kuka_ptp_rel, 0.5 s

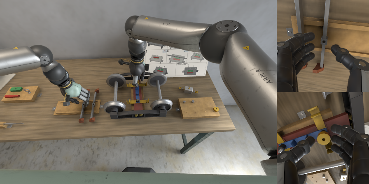R joints 93 -1 -106 60 -77 10 164, 603 20 119, 1 1 -100, 98 -21 0, 32, tips 0 -25 145, 23 23 147, 0 24 147, -23 23 147. L joints 92 58 -112 101 -65 2 47, 500 321 63, 1 -12 -99, -7 99 -12, 32, tips 0 25 145, 23 -24 146, 0 -24 147, -23 -24 146. Torso joints 810. Base. Head 1 54. Camera 129 4 676, 58 1 -81, 2 -100 0

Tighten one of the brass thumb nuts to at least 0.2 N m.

R: PTP_REL {A1 7.12, A2 -1.48, A3 -12.97, A4 4.86, A5 10.74, A6 10.89, A7 -47.08}
R: GRIP(31.9)
L: PTP_REL {A1 -0.13, A2 -0.10, A3 -0.04, A4 -0.14, A5 0.12, A6 -0.04, A7 -0.04}
L: GRIP(32.3)
SET_torso({t1 1.1})
